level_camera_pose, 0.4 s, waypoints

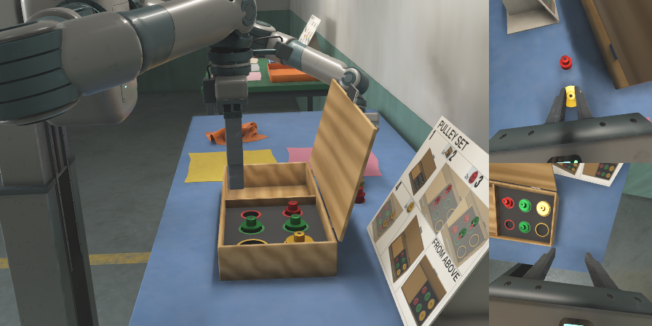R -27 321 865, 0 100 0, 2 0 -100, 75. L 276 540 1404, -5 88 -46, -99 0 11, 21. Base. Camera 1379, -1 33 94, 100 4 0
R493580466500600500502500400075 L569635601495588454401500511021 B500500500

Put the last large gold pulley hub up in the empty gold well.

L570621611495588454401500511013
